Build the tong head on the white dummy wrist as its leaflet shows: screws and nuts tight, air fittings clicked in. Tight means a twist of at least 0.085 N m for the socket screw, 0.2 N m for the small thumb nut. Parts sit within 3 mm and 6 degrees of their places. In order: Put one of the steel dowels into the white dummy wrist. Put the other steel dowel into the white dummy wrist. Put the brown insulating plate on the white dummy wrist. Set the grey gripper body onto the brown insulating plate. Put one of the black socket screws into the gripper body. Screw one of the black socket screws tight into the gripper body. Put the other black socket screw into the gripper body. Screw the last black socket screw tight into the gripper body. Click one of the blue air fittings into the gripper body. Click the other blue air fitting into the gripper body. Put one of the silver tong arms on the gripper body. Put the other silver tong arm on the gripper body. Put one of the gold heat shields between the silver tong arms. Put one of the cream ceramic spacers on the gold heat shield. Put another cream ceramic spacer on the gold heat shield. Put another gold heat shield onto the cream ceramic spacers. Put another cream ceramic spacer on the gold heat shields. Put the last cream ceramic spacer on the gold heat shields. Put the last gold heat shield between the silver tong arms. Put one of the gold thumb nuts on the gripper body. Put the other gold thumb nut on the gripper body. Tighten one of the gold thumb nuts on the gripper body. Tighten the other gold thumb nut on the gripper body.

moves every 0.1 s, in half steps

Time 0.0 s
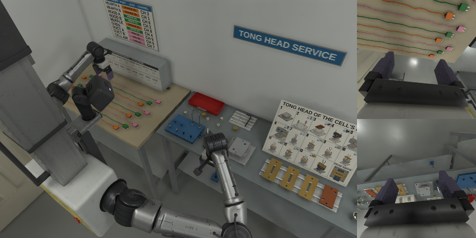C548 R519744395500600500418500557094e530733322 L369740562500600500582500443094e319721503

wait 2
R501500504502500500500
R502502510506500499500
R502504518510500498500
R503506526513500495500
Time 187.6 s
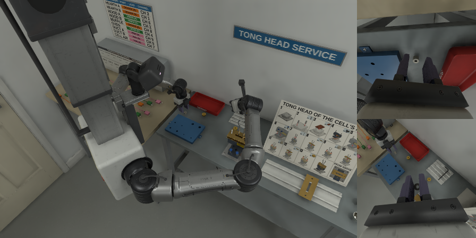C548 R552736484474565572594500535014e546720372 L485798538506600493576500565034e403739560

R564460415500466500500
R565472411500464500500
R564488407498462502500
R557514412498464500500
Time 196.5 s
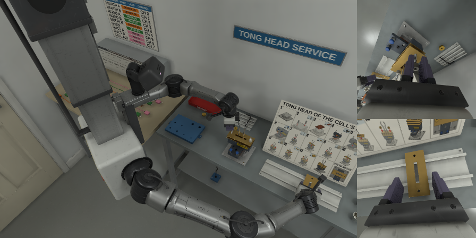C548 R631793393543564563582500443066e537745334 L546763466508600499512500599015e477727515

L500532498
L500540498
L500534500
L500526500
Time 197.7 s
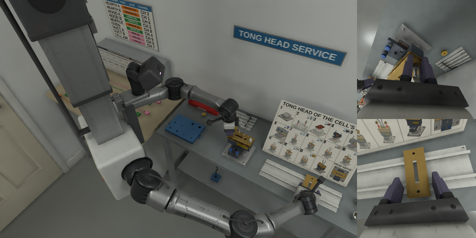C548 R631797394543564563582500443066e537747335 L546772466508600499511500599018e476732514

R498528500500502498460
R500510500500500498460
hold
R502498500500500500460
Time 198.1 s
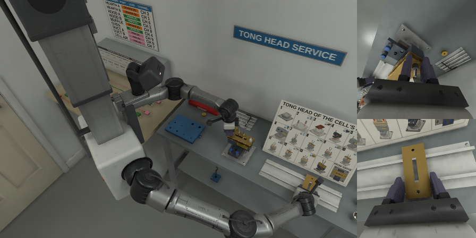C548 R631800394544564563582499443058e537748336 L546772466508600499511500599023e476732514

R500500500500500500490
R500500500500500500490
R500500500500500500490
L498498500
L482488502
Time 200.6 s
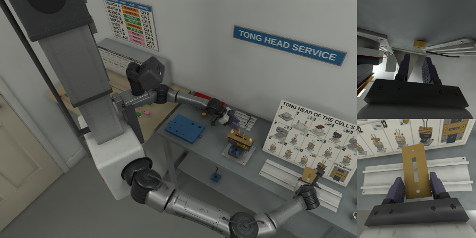C548 R628787396539564566586500449057e537742332 L563794497574562473534500594031e452757534

R460416541500466500500
R453410547500460500500
R449410550500456500500e512464508
R444412555500452502500e514462517
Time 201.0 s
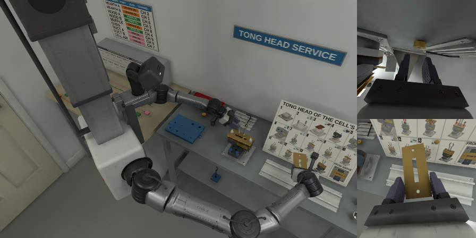C548 R619770405520565574596499474057e538735331 L563794496574562473534500594031e452757534

R443416557500450502500e516472529
R439420558502448500500e517474533
R439424558502448500500
R437428558500448500500
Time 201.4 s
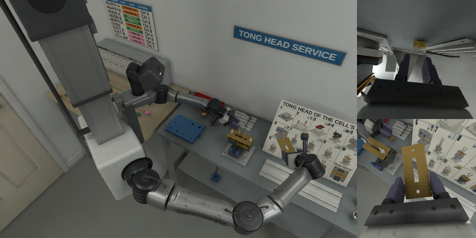C548 R605751418490565576599499514057e541729337 L563794496574562473534500594031e452757534

R435430561500446502500
R432434564500446502500
R428440566500448500500
R427446569500450500500
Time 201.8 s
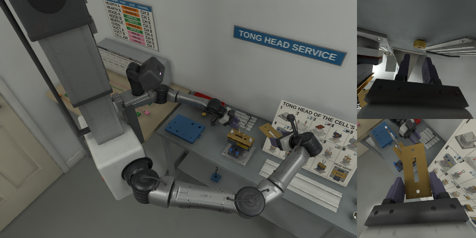C548 R591739431463565567588500548057e545724348 L563794497574562473534500594031e452757534

R425452569500452502500
R424462574500454502500
R422474574500458500500
R424492574500464500500
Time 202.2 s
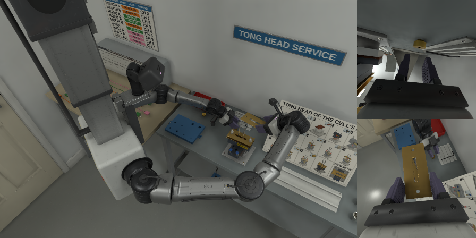C548 R575732446444565552568500573057e546721362 L563794497574562473534500594031e452757534

R430510566500470500500
R450526545500478502500
R473530526502486500500
R490522510
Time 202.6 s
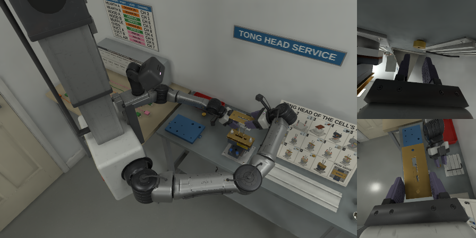C548 R566737454438565544557499582057e546724370 L563794497574562473534500594031e452757534

hold
R502500498
R502500500500500502500
R502500500
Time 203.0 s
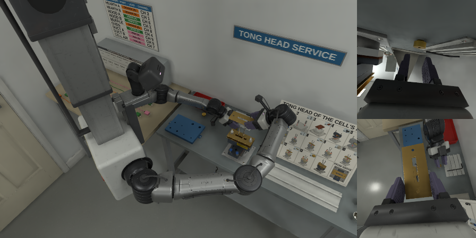C548 R566737454437565544557500582057e546724370 L563794496574562473534500594031e452757534

hold
R500504500
R500530500e501506496
R500560498498502500500
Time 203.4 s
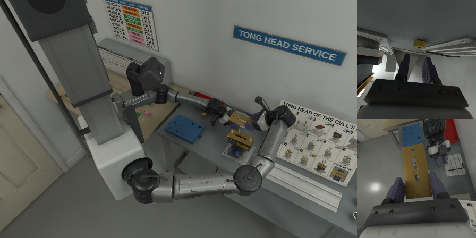C548 R566741454437565544557500582057e546725370 L563794496574562473534500594031e452757534

R500574498
R500570500500500500500 L500500500
R500560500
R500554500
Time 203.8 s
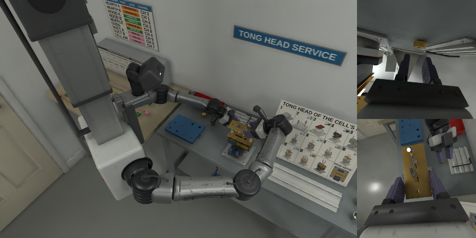C548 R566755454438565544557500582057e546731369 L563794497574562473534500594031e452757534

R500546500
R500538500
R500522500
hold
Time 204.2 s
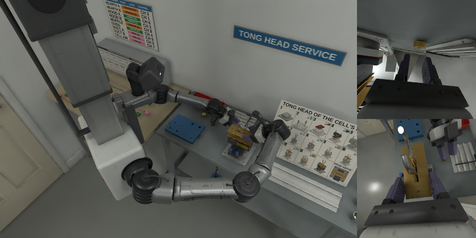C548 R566762454438565543557500582057e545735369 L563794497574562473534500594031e452757534

hold
hold
hold
R500504502
R500510502
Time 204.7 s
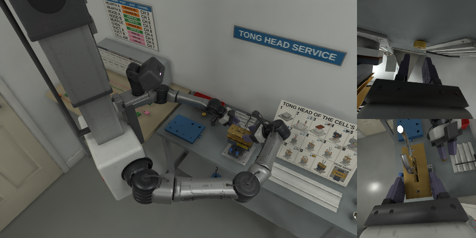C548 R566762454438565543557500582057e545736369 L563794496574562473534500594031e452757534

R500520502
R500526500
R500528500
R500522500
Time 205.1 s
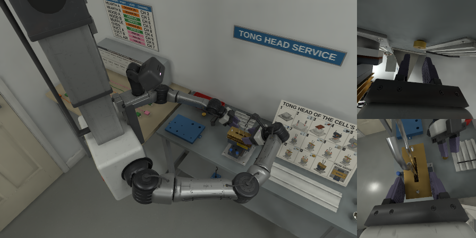C548 R566767454438565543557500582057e545738369 L563794496574562473534500594031e452757534

R502510500
R502502500
hold
hold
R500502500500500498514 L488488509503494503511
